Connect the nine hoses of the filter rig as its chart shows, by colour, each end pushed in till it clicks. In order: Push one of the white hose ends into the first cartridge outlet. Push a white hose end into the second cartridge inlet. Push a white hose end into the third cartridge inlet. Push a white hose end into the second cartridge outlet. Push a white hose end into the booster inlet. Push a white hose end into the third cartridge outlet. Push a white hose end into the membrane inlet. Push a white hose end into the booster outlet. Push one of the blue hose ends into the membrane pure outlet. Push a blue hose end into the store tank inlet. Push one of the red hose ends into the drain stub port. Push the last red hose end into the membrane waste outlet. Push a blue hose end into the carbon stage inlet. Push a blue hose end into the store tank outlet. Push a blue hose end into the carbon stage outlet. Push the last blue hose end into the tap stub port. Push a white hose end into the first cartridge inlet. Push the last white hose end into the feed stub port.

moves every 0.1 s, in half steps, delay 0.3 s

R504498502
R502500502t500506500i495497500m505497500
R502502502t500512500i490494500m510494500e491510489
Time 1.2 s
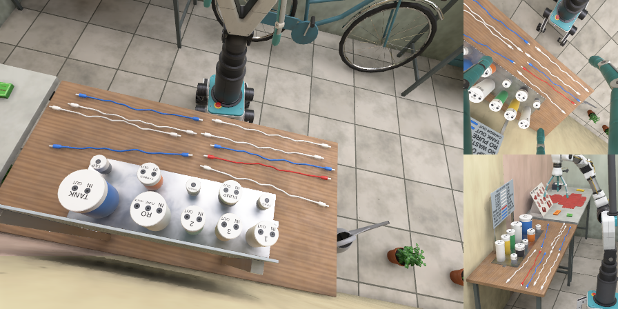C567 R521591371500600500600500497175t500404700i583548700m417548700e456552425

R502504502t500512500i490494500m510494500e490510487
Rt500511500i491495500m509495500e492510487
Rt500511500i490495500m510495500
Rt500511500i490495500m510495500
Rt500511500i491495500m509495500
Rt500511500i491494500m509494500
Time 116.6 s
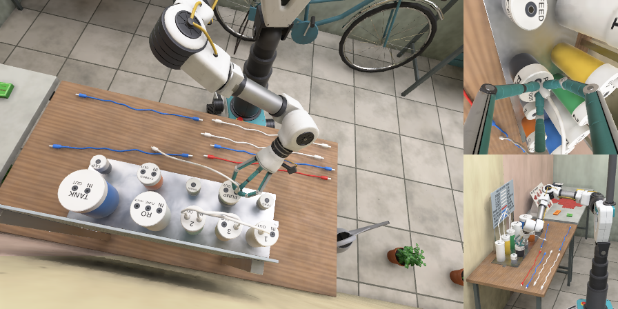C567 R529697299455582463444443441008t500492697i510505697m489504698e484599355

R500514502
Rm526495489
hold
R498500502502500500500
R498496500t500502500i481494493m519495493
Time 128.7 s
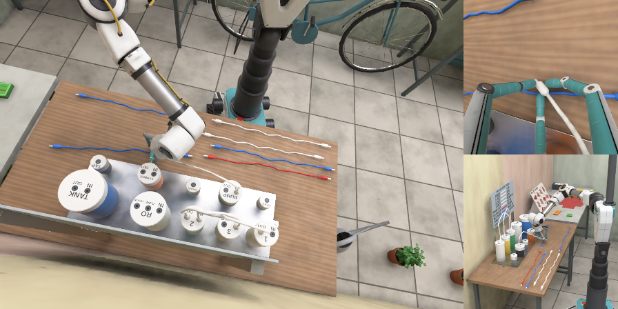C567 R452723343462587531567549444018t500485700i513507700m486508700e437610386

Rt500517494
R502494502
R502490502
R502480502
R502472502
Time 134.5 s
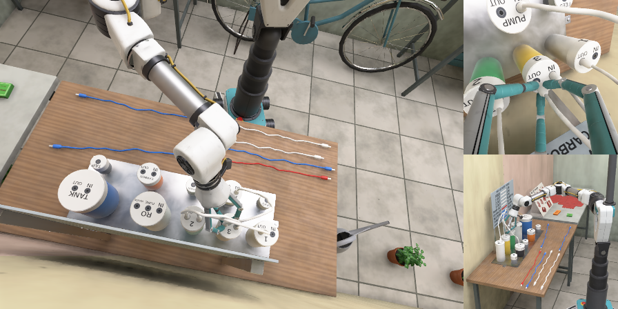C567 R516679270527590466550456425009t500490698i510505699m489506699e449601373

R504486502
R504484502
R501486504
hold
hold
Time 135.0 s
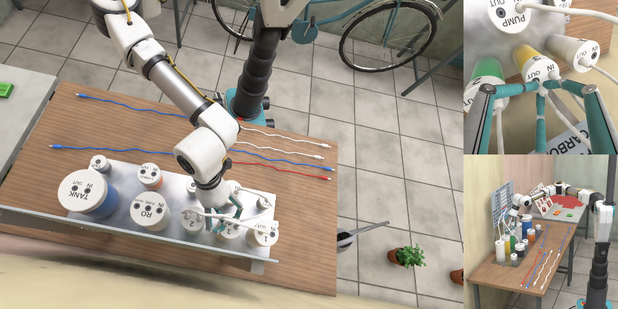C567 R516678270527590466550456425009t500490698i510505699m489506699e450601374

R502496502
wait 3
R502500502
R500502502500500502500
R500506502
R502508502
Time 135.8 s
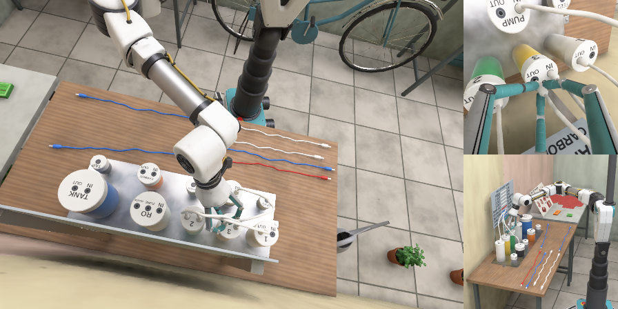C567 R516677270527590466550456425009t500490698i510505699m489506699e449600374

R502508502
R502506502
R501504504
hold
R502500502
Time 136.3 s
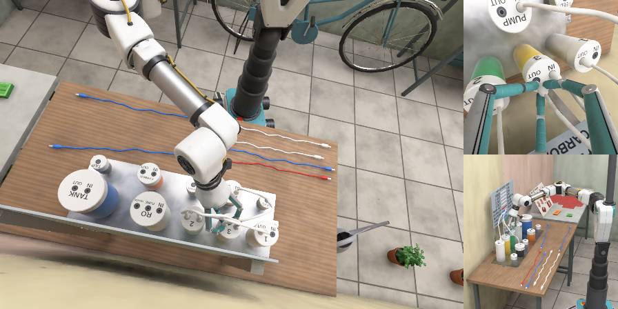C567 R516679270526590466550457425009t500490698i510505699m489506699e450601373

hold
hold
R502502502
R501508504
R501512504
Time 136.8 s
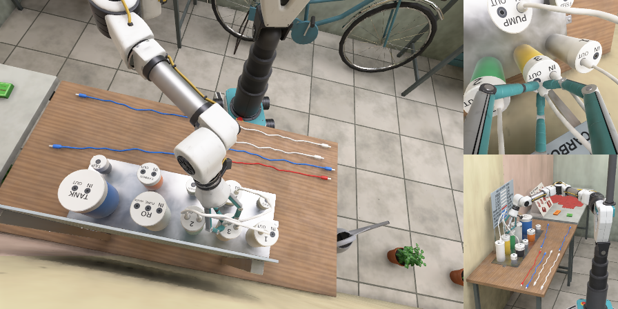C567 R516679270527590466550457425009t500490698i510505699m489506699e450601373

R501514504
R501516504
R500516504500500500500
Re500498500
hold
R502502500
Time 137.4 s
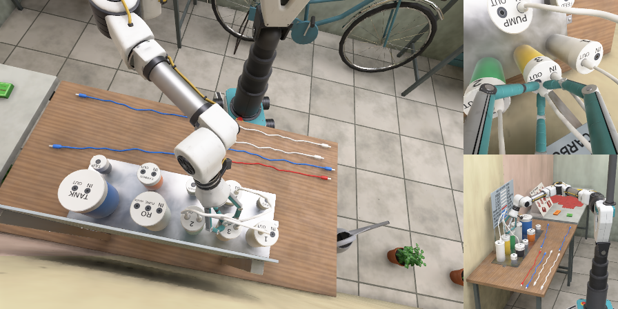C567 R516680270527590466550456425009t500491698i510505699m489506699e449602373

R504498500t500510496i484490493m516490493
R504496500t500504499i494497498m506496498
Rt500499500i500501500m500501500
Ri501501500m499501500
Rt500499500i501501500m499501500
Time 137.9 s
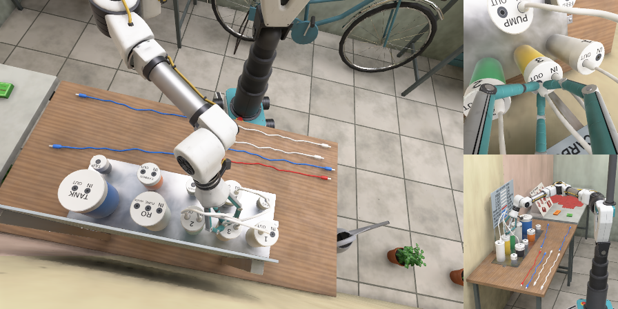C567 R516681270527590465550456425009t500491698i510505699m489506699e449601374

Rt500498500i502501500m498501500
Ri502501500m498501500
Rm499501500
R502496502
R502488500503496504500
R504478499505492509500
R506470497509490511500
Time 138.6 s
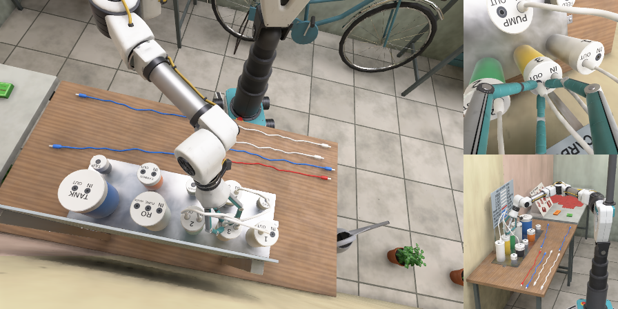C567 R516681270527590466550456425017t500487698i513507699m486509699e450601373

R506470497509488511500
R504476499
Rt500501499
hold
R502494502500500502500t500497501i499499501m501499501
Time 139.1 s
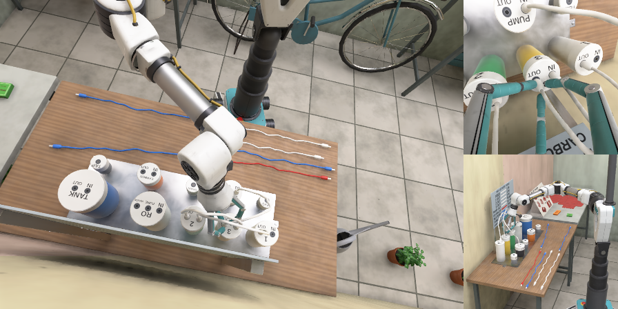C567 R516677269524593471556463426018t500486698i513507699m486509699e453599371

Rt500496502i497498501m503498501
Ri496498500m503497500
Ri495497500m505497500
Ri495497500m505497500
Ri495498500
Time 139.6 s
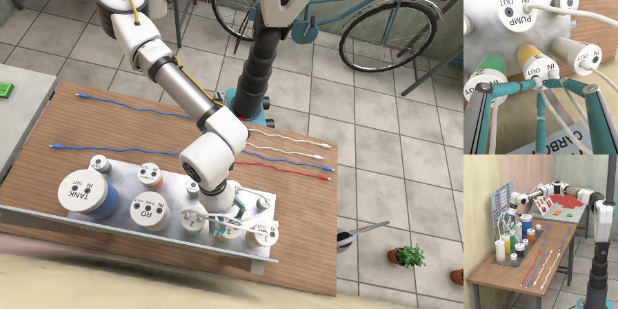C567 R516676269522593472558464427017t500483699i512506700m488508700e454598370

Ri495497500m505497500
Ri499500500m505497500
Rt500503499i497498498m503498498
Rt500509497i489494495m510494495
Rt500515495i481489491m517490491
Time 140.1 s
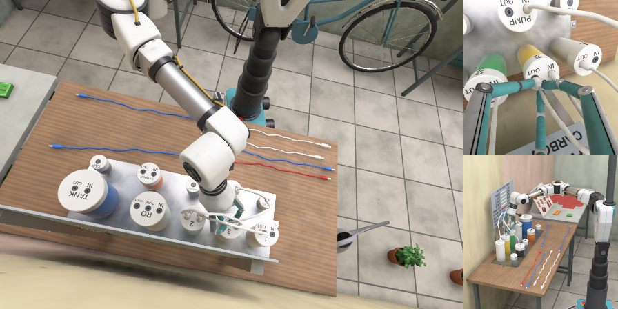C567 R516676269522593472558464427010t500482700i507503700m493504700e455598370

Rt500519493i476486488m523487488
R501500504t500511496i484491493m515492493
R501506504t500504499i491495496m509495496
R500512504m509495497
R497520506
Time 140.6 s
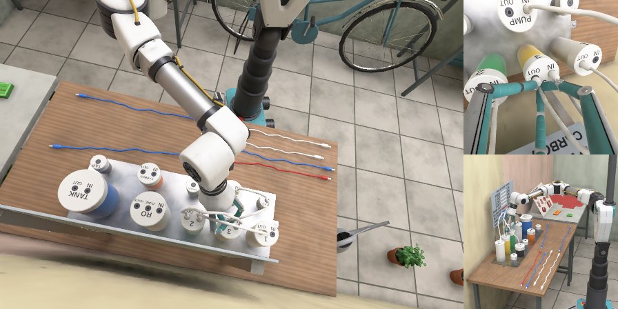C567 R516676269522593472558464427004t500487698i505503699m495503699e455598370

R497526506
R497532506
R495536505
R495538507
R495538507t500503500
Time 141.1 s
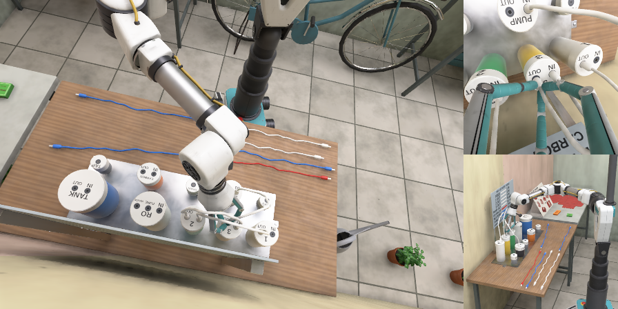C567 R516677270523593471558463427005t500488697i506505699m495505699e454598370

R495534505
Rt500504500i489490496m510491496
Rt500505499i487489495m511489495
Rt500506498i486488494m512488494
Rt500507498i484487494m514488494
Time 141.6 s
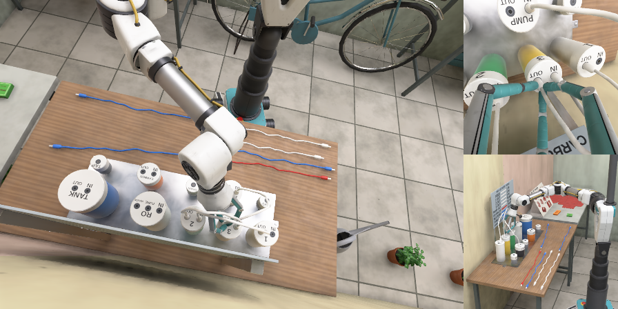C567 R516678270523593470558463427007t500489697i506507699m495507699e454600370

Rt500508498i483486493m515487493
R497518506t500508497i482485492m516486492
R500498502t500509497i481485492m518485492
R502488500t500508498i483486493m515487493
R502488500t500501500i495493497m504493497
Rt500493501i507501499m491502499
Rt500491501i512505500m487505500
Rt500492502i513505501m486506501
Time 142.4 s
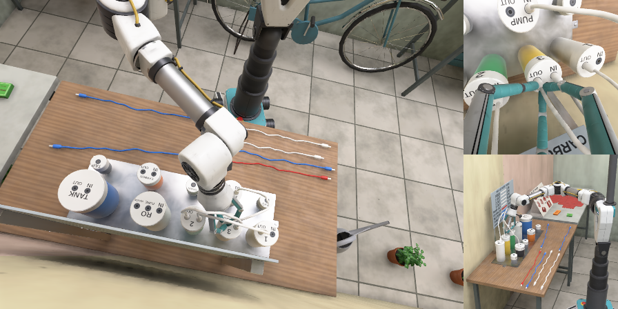C567 R516678270523593472558464427005t500489697i506506699m495506699e454599370

Rt500496501i508504501m492504501
R503496504i502501500m498501500
hold
hold
hold
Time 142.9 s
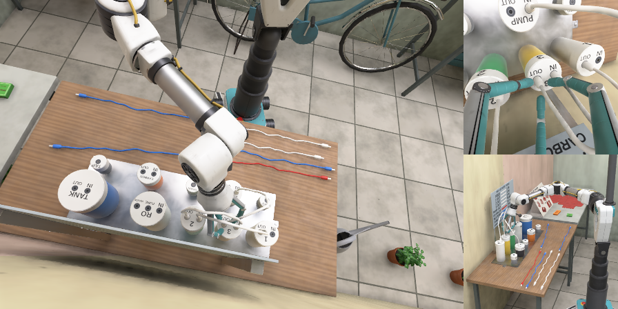C567 R515677269522593472558464427028t500479700i518510700m483510699e454599370

R496490514t500499500
R491482527e480488516
R485472542
R479466556
R477464572505496505500
R477468586511490509500
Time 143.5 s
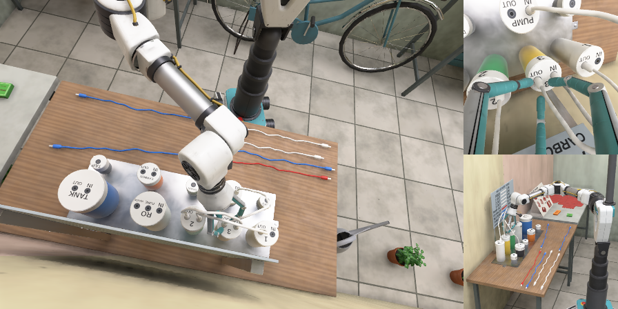C567 R515676271522593472558464427030t500478700i518510699m482511699e453598371

R485482603518484516500
R492500614526480521500e486486516
R502518617529476526500e500488502
R508534614531474530500e511488491
R515540609530472532500e523494479
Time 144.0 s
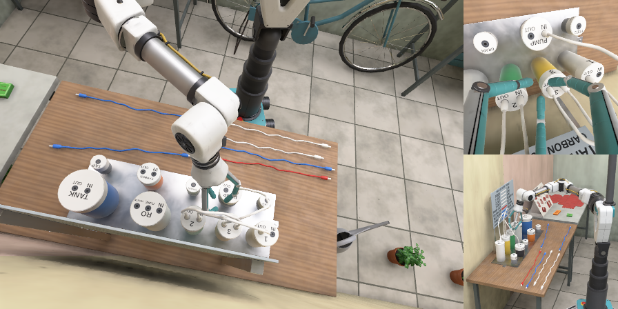C567 R510671286520595477562470428030t500478700i518510699m482511699e444595379

R518544603530472534500e529494473
R520542599528472534500
R520544597526472535500
R524540598524472537500
R524540598522474537500
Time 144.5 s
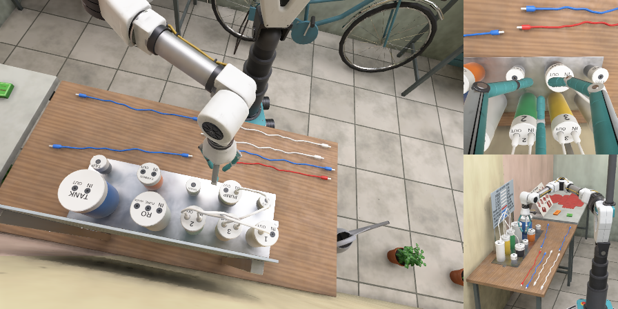C567 R510677310502600498578497437030t500478700i518510699m482511699e446593377

R524542598521474539500e560504455
R522546597519474539500e566504452
R520552597519472539500
R518558599517472540500
R514564602515472540500
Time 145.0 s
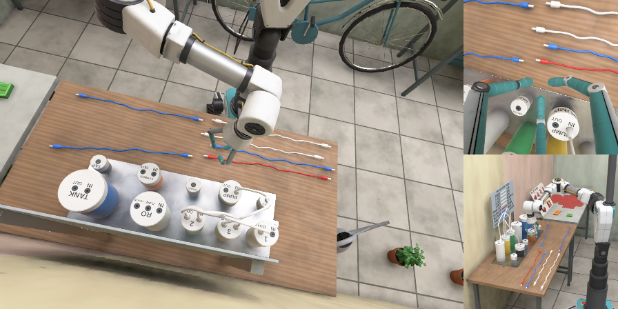C567 R513686330476596512585527455030t500478700i518510699m482511699e456593369

R511570606513472540500
R507576608511474540500
R501580603508476535500
R494580582507482529500
R483576558504486521500e550556486
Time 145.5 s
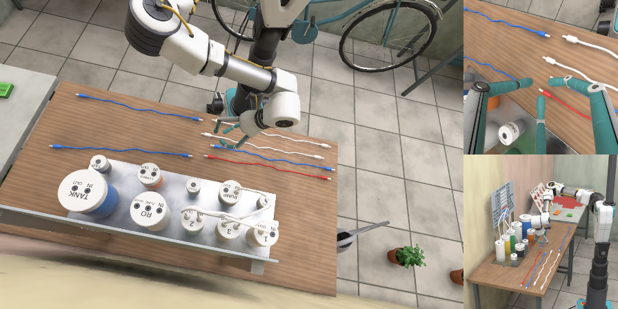C567 R514696348450585516581553474030t500478700i518510699m482511699e472598359

R476564529503492512500e525544495
R475550509
R482530500
R490516499
hold
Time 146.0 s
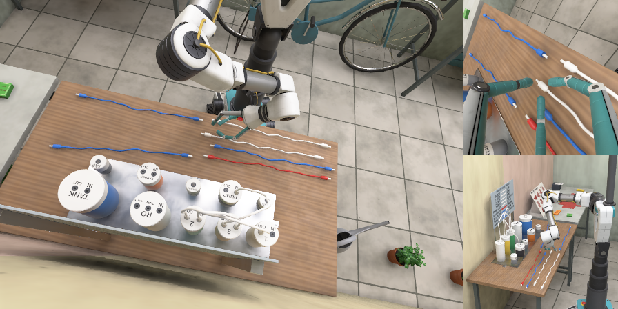C567 R511713365430570511570571489030t500478700i518510699m482511699e486610354

hold
hold
R489500495500500502500
R477504489
R467510486500502504500
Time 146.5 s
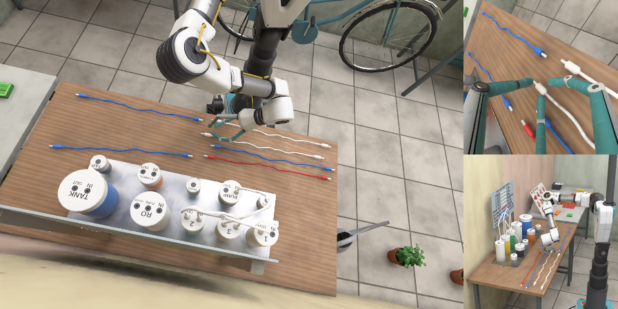C567 R509717365430570511569571489030t500478700i518510699m482511699e486612354

R467516486
R477522491
R487526494500500502500
R494526499
R500522500t500503500i498499500m502499500
